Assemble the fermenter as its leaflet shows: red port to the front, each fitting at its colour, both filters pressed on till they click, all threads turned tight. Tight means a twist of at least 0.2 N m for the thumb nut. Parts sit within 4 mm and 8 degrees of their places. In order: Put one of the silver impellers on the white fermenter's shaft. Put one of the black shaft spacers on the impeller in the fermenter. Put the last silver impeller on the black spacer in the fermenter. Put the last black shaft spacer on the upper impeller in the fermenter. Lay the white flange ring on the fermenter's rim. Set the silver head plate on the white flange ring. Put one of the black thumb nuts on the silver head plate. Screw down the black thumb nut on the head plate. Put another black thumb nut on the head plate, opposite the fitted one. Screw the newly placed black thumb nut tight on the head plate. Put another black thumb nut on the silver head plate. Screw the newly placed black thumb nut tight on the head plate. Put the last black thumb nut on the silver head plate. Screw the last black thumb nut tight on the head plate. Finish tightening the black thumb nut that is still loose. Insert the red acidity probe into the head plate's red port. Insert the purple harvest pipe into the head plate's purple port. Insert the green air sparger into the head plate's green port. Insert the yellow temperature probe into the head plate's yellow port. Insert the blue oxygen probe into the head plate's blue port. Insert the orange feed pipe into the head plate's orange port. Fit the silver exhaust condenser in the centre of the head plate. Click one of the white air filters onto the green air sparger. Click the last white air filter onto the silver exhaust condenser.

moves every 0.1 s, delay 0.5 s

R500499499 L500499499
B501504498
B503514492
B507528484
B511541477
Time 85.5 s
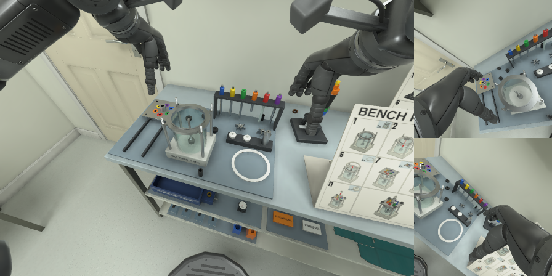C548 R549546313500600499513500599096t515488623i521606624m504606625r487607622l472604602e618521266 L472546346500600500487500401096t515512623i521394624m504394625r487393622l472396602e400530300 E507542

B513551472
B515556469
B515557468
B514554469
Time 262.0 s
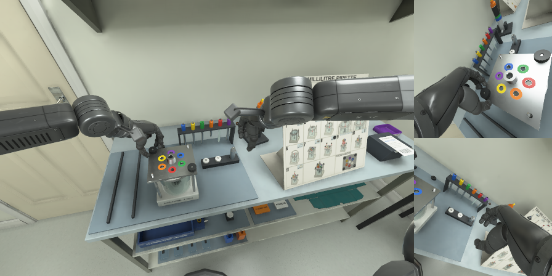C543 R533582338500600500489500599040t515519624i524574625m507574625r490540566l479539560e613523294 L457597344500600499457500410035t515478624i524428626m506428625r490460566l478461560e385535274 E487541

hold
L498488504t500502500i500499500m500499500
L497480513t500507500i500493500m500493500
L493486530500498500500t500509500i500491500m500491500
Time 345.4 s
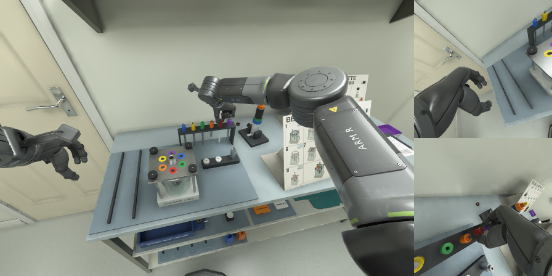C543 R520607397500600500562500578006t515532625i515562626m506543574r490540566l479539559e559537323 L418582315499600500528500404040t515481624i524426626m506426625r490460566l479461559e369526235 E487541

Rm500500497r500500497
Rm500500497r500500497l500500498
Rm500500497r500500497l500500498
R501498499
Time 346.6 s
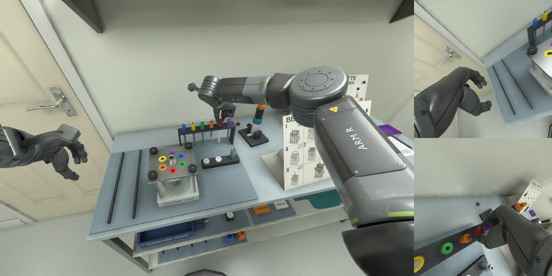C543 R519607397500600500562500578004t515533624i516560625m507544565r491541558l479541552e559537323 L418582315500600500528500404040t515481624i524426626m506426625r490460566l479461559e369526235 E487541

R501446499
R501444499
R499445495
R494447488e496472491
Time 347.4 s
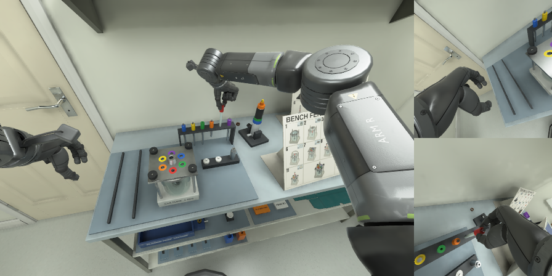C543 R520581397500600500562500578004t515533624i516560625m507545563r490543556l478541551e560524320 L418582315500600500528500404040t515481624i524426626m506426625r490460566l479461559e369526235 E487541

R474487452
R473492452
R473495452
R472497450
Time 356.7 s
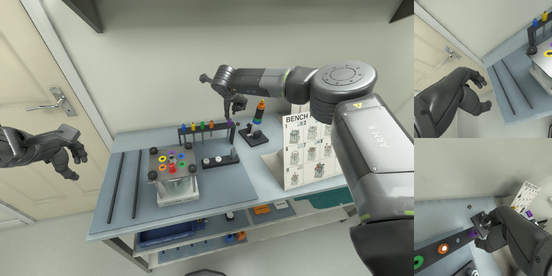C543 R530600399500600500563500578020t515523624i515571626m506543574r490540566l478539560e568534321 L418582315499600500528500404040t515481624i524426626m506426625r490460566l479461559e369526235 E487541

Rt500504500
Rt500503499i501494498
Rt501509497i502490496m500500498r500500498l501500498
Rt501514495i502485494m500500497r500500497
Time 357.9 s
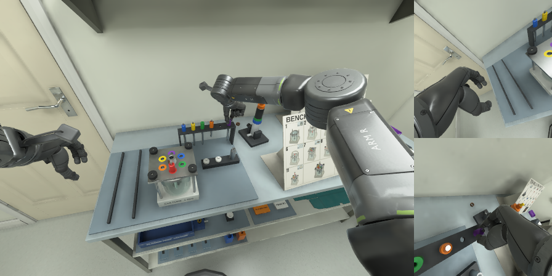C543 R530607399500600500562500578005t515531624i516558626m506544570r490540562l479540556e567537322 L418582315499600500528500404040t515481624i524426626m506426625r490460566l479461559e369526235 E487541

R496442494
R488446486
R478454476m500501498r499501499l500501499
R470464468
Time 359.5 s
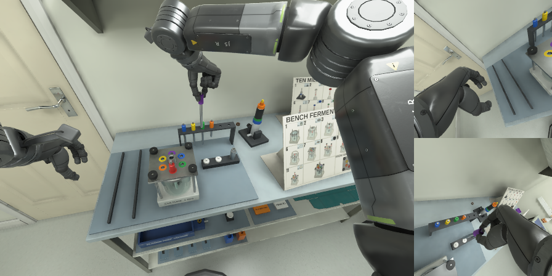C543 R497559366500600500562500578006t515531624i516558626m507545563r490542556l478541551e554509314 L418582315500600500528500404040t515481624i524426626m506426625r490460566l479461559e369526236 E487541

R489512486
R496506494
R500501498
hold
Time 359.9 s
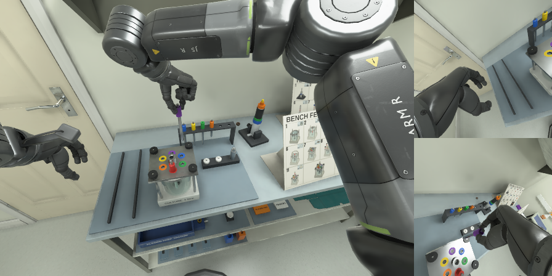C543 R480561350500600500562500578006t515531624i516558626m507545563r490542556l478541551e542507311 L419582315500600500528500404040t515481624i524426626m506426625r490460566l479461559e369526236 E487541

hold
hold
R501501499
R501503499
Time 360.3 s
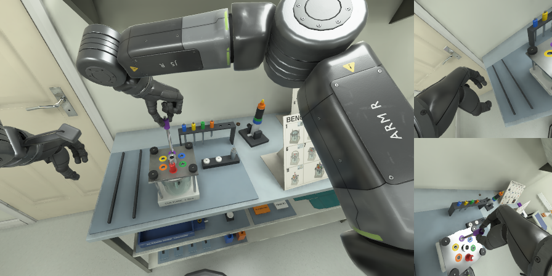C543 R474566344500600500562500578006t515531624i516558626m507545563r490542556l478541551e536509311 L419582315500600500528500404040t515481624i524426626m506426625r490460566l479461559e369526236 E487541

R502504499
R502504500
R502504500
R501504499
hold
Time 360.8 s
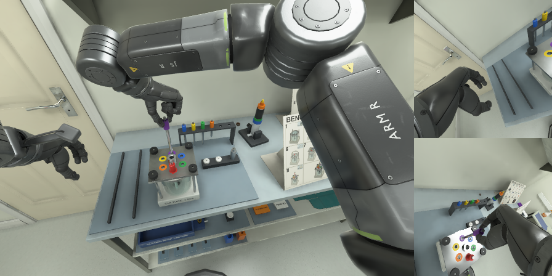C543 R473566344500600500562500578006t515531624i516558626m507545563r490542556l478541551e536509311 L419582315500600500528500404040t515481624i524426626m506426625r490460566l479461559e369526236 E487541

hold
hold
R502510499
R502522499
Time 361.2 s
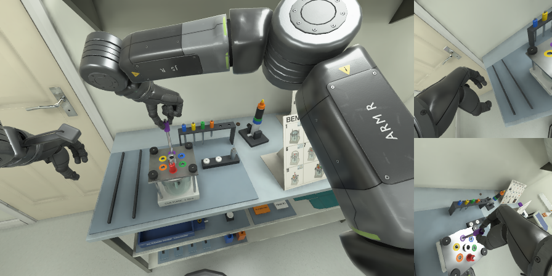C543 R474568344500600500562500578006t515531624i516558626m507545563r490542556l478541551e536510311 L419582315500600500528500404040t515481624i524426626m506426625r490460566l479461559e369526236 E487541

R501532499
R501534500
R501537499
R501536499
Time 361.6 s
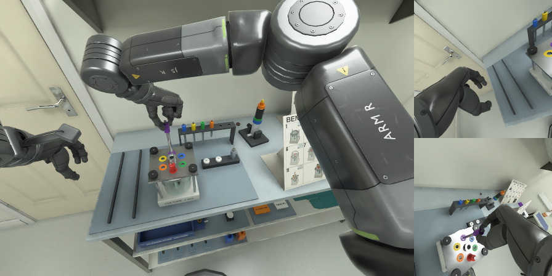C543 R473569344500600500562500578006t515531624i516558626m507545563r490542556l478541551e535510311 L419582315500600500528500404040t515481624i524426626m506426625r490460566l479461559e369526236 E487541

R501529499t502515495r500501499
R502522499
R501511499e498512504
R501504499e500506502
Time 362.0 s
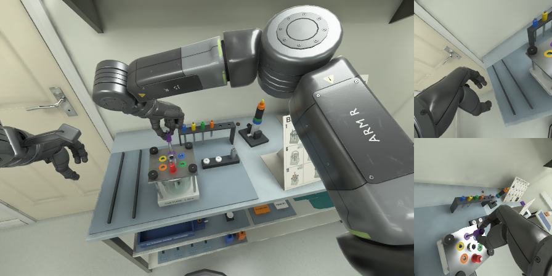C543 R473580344500600500562500578006t515531624i516558626m507545563r490542556l478541551e534515314 L419582315500600500528500404040t515481624i524426626m506426625r490460566l479461559e369526236 E487541

Re500503501
hold
hold
Rt501507498i501492497
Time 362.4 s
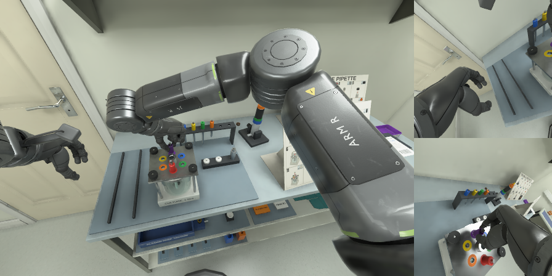C543 R473594343500600500562500578005t515531624i516558626m507545563r490543556l478541551e533523316 L419582315500600500528500404040t515481624i524426626m506426625r490460566l479461559e369526236 E487541

Rt499500500i500499500
Rt500499500i500501500
Rt500499500i500502500
Rt500498500i500502500
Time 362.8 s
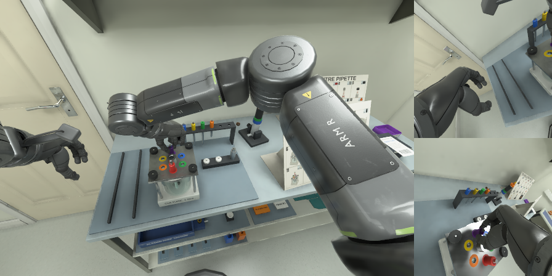C543 R473594344500600500562500578005t516531624i516558626m507545563r490543556l478541551e533523317 L419582315500600500528500404040t515481624i524426626m506426625r490460566l479461559e369526236 E487541

Rt500498500i499503500
Rt500494500i499509499m500498503r500498504l500499502
Rt500496500i499507499m500498505r500499504l501498505
Rt500498500m500499507r500498507l500499504
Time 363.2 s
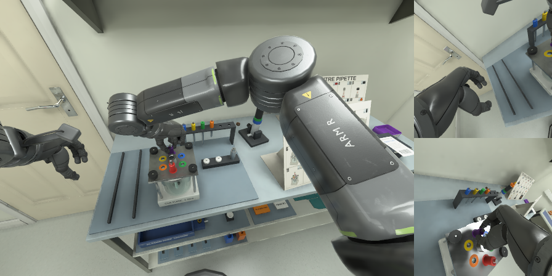C543 R473594344500600500562500578008t515529624i516560626m507545563r490543556l478541551e533523317 L419582315500600500528500404040t515481624i524426626m506426625r490460566l479461559e369526236 E487541

Rt500502500i500501500
Rt500502500m500500503r500500503l500500502
Rm500500502r500500502
Rm500500502r500500502
Rm500500502r500500502l500500502
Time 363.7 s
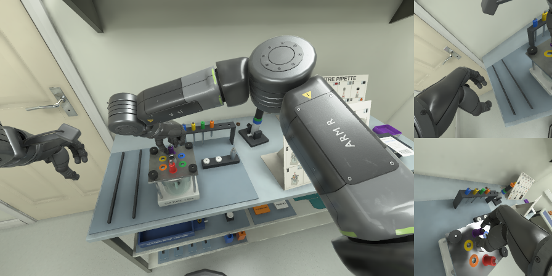C543 R473594344500600500562500578016t515524624i515567625m507543566r490542559l478540553e533523317 L419582315500600500528500404040t515481624i524426626m506426625r490460566l479461559e369526236 E487541

Rm500500502r500500502
R501497499t500497500i500503500m500500502
R501485499t500494500i500506500l501500501
R503474502i500505500m499501501
R511478517500497500500
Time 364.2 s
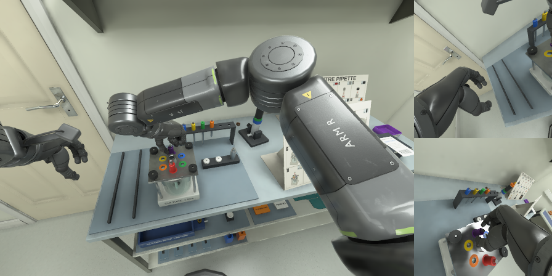C543 R473594344500600500562500578015t515526624i515568625m507543572r490541565l478540558e533523317 L419582315500600500528500404040t515481624i524426626m506426625r490460566l479461559e369526236 E487541

R519489533500493500500l500499501
R521500537500488500500
R519504533500484500500
R518506532500481500500
R519507535501481501500
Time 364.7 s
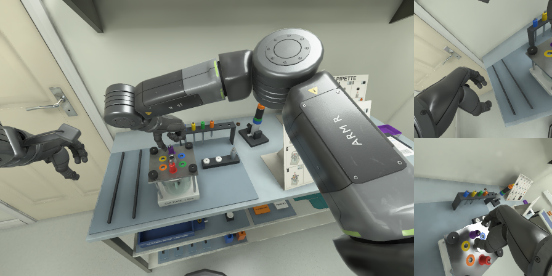C543 R474588344500600500562500579023t515521624i515573625m506543574r490541566l479540559e534521316 L419582315500600500528500404040t515481624i524426626m506426625r490460566l479461559e369526236 E487541

R521508539501481501500
R523509542500481501500
R522510540500481500500
R520509535501482500500
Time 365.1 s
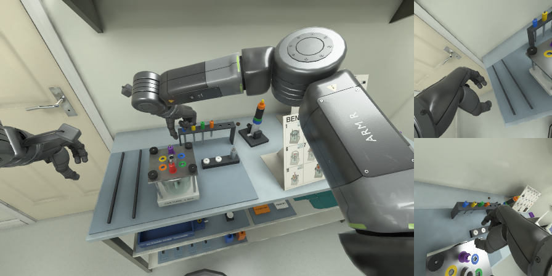C543 R481588358500600499547501588024t515520624i515574625m506544574r490541566l479539560e543521318 L419582315499600500528500404040t515481624i524426626m506426625r490460566l479461559e369526236 E487541

R518509532501483501500
R518509531500486501500
R516511528500491501500
R514512524501495500500
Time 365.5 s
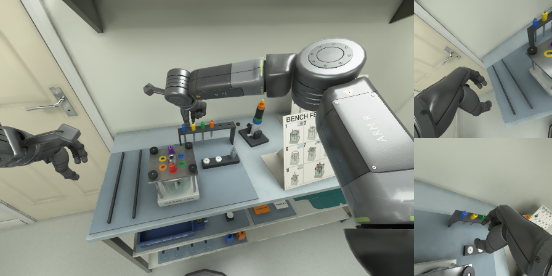C543 R489592374500600499522501598024t515520624i515574625m506544574r490541566l479539560e555525320 L419582315500600500528500404040t515481624i524426626m506426625r490460566l479461559e369526236 E487541

R508508514
R504503505
R501499500
hold
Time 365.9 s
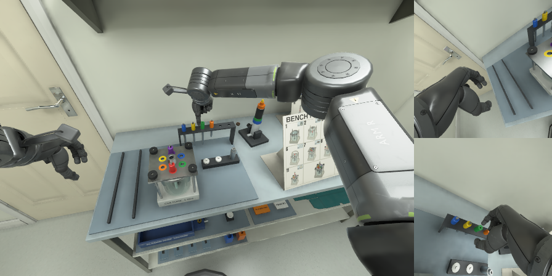C543 R496596387500600499501501600024t515520624i515574625m506544574r490541566l479539560e563530321 L418582315500600500528500404040t515481624i524426626m506426625r490460566l479461559e369526236 E487541

hold
R501508500t500505500i500495500
R501516500
R501520500t500505500i500495500
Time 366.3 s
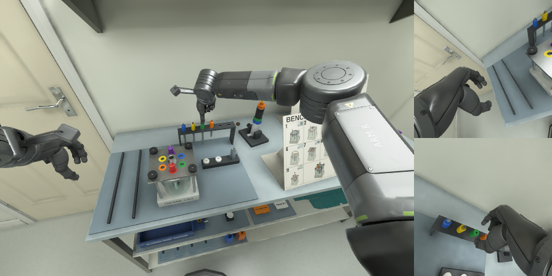C543 R499599392500600500497500600024t515520624i515574625m506544574r490541566l479539560e563534322 L418582315500600500528500404040t515481624i524426626m506426625r490460566l479461559e369526235 E487541

R501516500t500504500i500495500
R501510499t500504500i500495500
Rt500504500i500494500
Rt500504500i500494500
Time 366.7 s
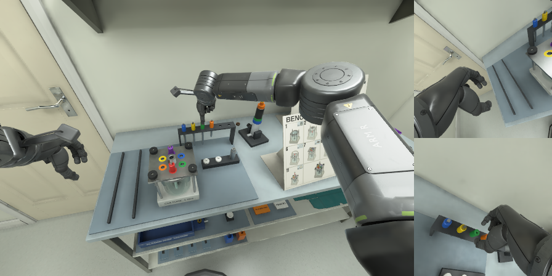C543 R499601393500600500498500600020t515522624i515572626m506544574r490541566l479539560e563535322 L418582315500600500528500404040t515481624i524426626m506426625r490460566l479461559e369526236 E487541

Rt500504500i500494500
Rt499504500i500494500
Rt500504500i501494500
Rt500503499i501495498l500500499
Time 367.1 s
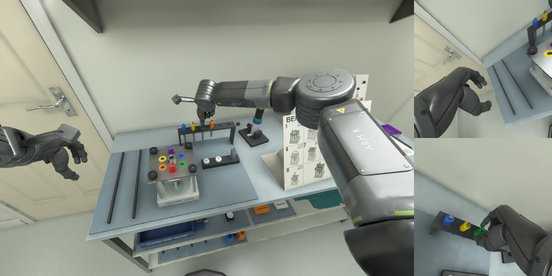C543 R499607393500600500498500600012t515527624i515566626m506544574r490541566l479539560e562538323 L418582315500600500528500404040t515481624i524426626m506426625r490460566l479461559e369526235 E487541

Rt501509497i502491496m500500498r500500498l501501498
Rt502514495i502486494m500500497r500500497l501500497
R502492499t502515495l501501497
R502479499m500500497r500500497
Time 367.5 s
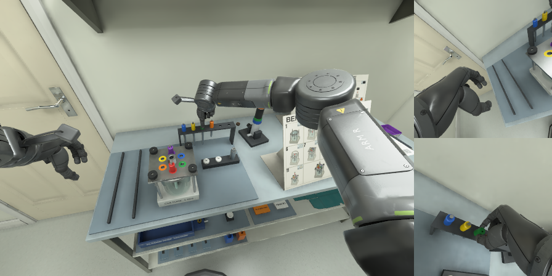C543 R499607393500600500498500600006t515531625i515560626m506544574r490541566l479539560e562538323 L418582315500600500528500404040t515481624i524426626m506426625r490460566l479461559e369526235 E487541

R501463500m500500497r500500497l501500498
R501451499l500500498
R501445499m500500497r500500497l500500498
R502442499e500473493
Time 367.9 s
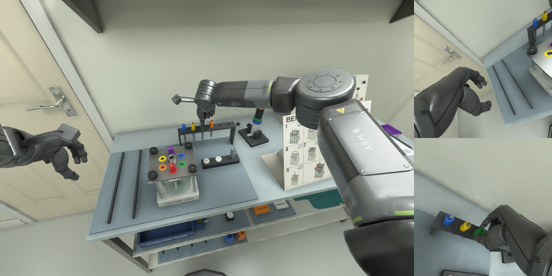C543 R499607393500600500498500600005t515532624i516558625m506544572r490541564l479539558e562538323 L418582315500600500528500404040t515481624i524426626m506426625r490460566l479461559e369526235 E487541

R500442495m500500497r500500497l500501498e500472491
R498444486e502472490
R495452473m500500497r500501498l500501498e505474490
R492461462e507475489
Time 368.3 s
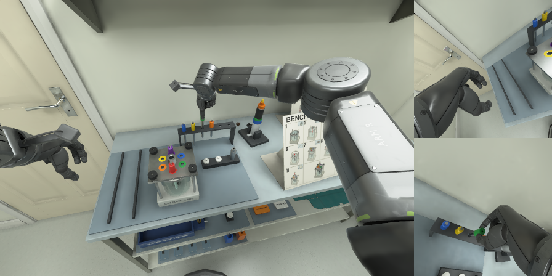C543 R499592393500600500498500600004t515532624i516558625m506544569r490540561l479540555e564532322 L418582315500600500528500404040t515481624i524426626m506426625r490460566l479461559e369526235 E487541

R489472452m500500497r499501499l500501499e509477488
R488482447e508480489
R488490445m500501499r499501499l500501499e506482490
R487495444e503484491
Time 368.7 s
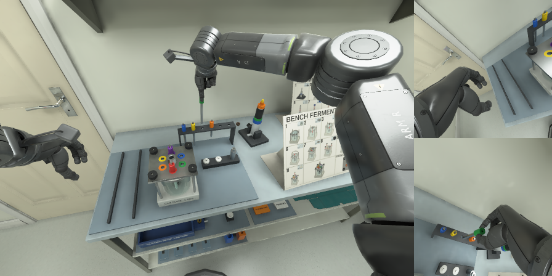C543 R498570389500600501498499600004t515532624i516559625m506544566r490541558l479541553e564521318 L418582315500600500528500404040t515481624i524426626m506426625r490460566l479461559e369526235 E487541

R487499444e500486492
R487501443e496487492
R487504444e493488493
R488507447e490489494
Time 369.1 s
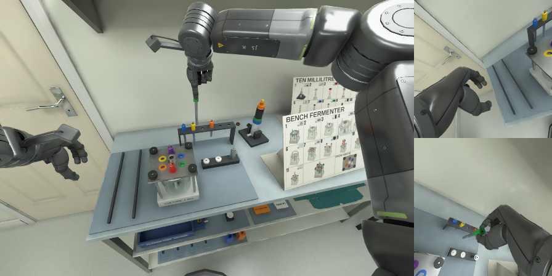C543 R493560371500600501498499600005t515532624i516559625m506544563r490542557l478542551e567512314 L418582315500600500528500404040t515481624i524426626m506426625r490460566l479461559e369526236 E487541

R490511456499499501500e490493497
R494515469
R497513483
R500507493
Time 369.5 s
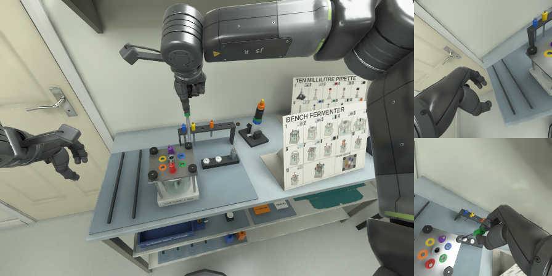C543 R487560349500600501498499600005t515532624i516559625m506545563r490542556l478542551e567506311 L418582315500600500528500404040t515481624i524426626m506426625r490460566l479461559e369526236 E487541

hold
hold
hold
hold
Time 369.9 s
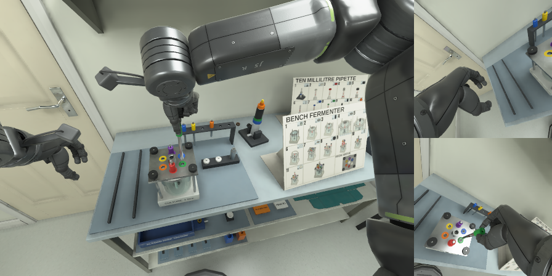C543 R483565333499600500497500600005t515532624i516559625m506545563r490542556l478542551e563503310 L419582315500600500528500404040t515481624i524426626m506426625r490460566l479461559e369526236 E487541

R501501498
R500503498501500500500
R500504498
R501504498
R501504499
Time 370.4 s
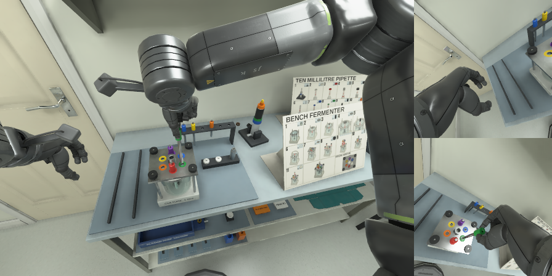C543 R483566332499600500497500600005t515532624i516559625m506545563r490542556l478542551e563503310 L419582315500600500528500404040t515481624i524426626m506426625r490460566l479461559e369526236 E487541

R501504499
R501503499
hold
hold
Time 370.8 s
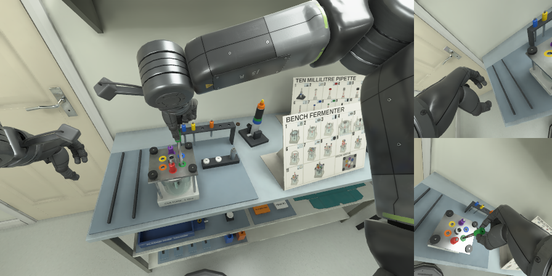C543 R483568332500600500497500600005t515532624i516559625m506545563r490542556l478542551e562504310 L418582315500600500528500404040t515481624i524426626m506426625r490460566l479461559e369526236 E487541

hold
R502509499
R502521499
R501532500t503514496r500501499
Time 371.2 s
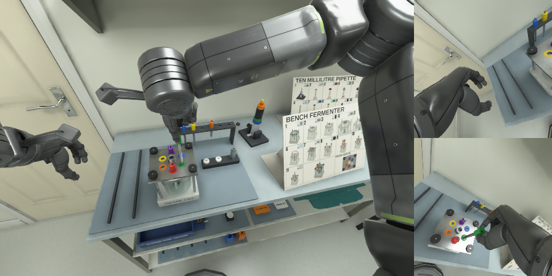C543 R483569332500600501497499600005t515532624i516559625m506545563r490542556l478542551e562504310 L418582315500600500528500404040t515481624i524426626m506426625r490460566l479461559e369526236 E487541

R501535500
R501537500
R501536499
R501530499e490512506
R502522499
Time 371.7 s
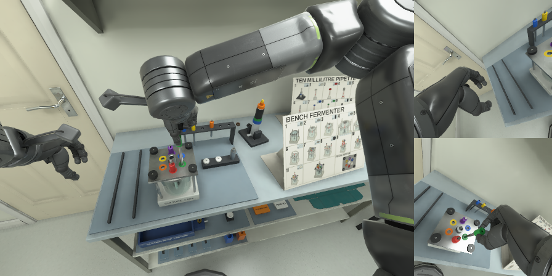C543 R483573331500600501497499600005t515532624i516559625m506545563r490542556l478542551e561506312 L418582315500600500528500404040t515481624i524426626m506426625r490460566l479461559e369526236 E487541

R502512499
hold
hold
hold
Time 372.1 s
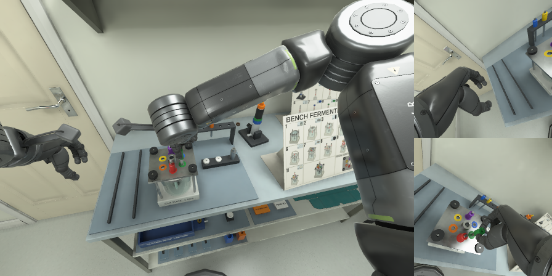C543 R483588332500600500497500600005t516532624i516559625m506545563r490543556l478542551e558513316 L419582315500600500528500404040t515481624i524426626m506426625r490460566l479461559e369526236 E487541

Rt501507498i501494498
Rt500499500i500499500
Ri500501500
Rt500498500i500501500
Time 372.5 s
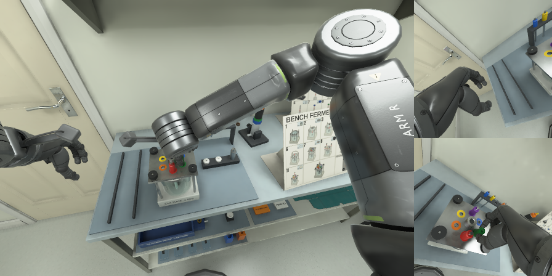C543 R483594332500600501497499600005t516532624i516559625m506545563r490543556l478542551e557515317 L419582315500600500528500404040t515481624i524426626m506426625r490460566l479461559e369526236 E487541

Rt500498500i500502500
Rt500498500i499502500
Rt500496500i500506500m500498503r500499504l500498503
Ri500506500m500499503l500499503
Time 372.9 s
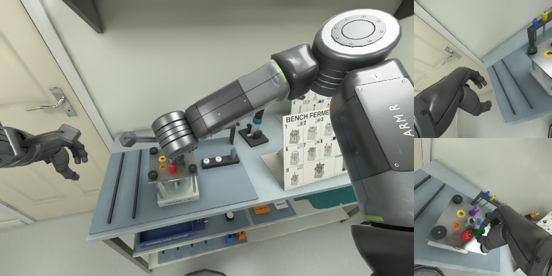C543 R483594332500600501497499600006t516531624i516560625m506545563r490543556l478542551e557515317 L419583315500600500528500404040t515481624i524426626m506426625r490460566l479461559e369526236 E487541

Rm500499507r500498507l501498506
Rt499499500l501500504
Rm500500503r500501503l500500503
Rm500500502r500500502l500500502
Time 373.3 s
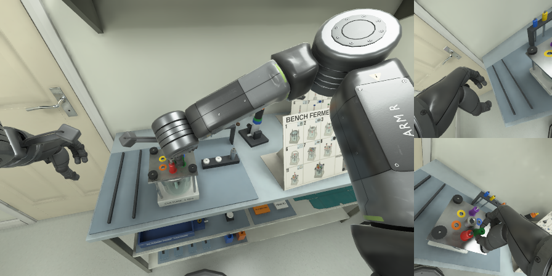C543 R483594332500600500497499600010t516529624i516562626m506545563r490543556l478542551e557515317 L419582315500600500528500404040t515481624i524426626m506426625r490460566l479461559e369526236 E487541

Rm500500502r500500502
R501499499r500499503
Rm500500502r500500501l500500501
R501497499t500497500i499503500m500500502r500499501
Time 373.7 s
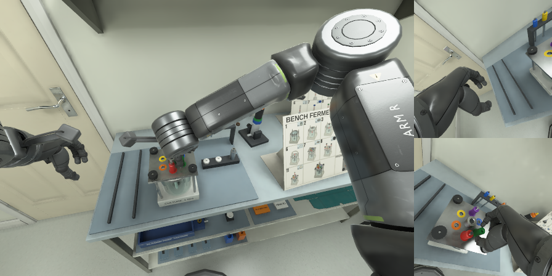C543 R483594332500600501497499600015t516526624i516568626m506544569r490541562l478540556e557515317 L419582315500600500528500404040t515481624i524426626m506426625r490460566l479461559e369526236 E487541

R501485500t500494500i499506500m500500502
R502474503t500495500l501499501
R503477520i500503500m500500501
R505490539
R506502551
R506507556
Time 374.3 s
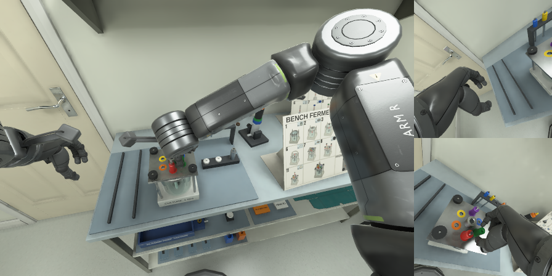C543 R483594331500600500497500600016t515525624i515569626m506543573r490541566l478540559e557515317 L419582315500600500528500404040t515481624i524426626m506426625r490460566l479461559e369526236 E487541

R506510555500500500500
R506510554
R506510553
R506511552
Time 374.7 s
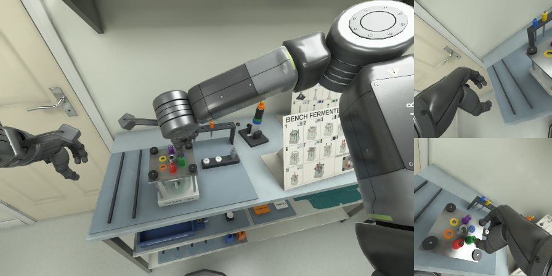C543 R484587339500600500497499600023t515520624i515574626m506543574r490540566l479539560e560513316 L419582315500600500528501404040t515481624i524426626m506426625r490460566l479461559e369526236 E487541

R507512552500501500500
R506513549
R505513541501500500500
R503512530
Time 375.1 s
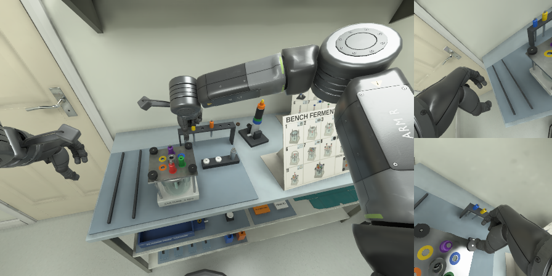C543 R486590361500600500497500600023t515520624i515574626m506543574r490540566l479539560e562520318 L418583315499600500528500404040t515481624i524426626m506426625r490460566l479461559e369526236 E487541

R502507516
R501502505
hold
hold
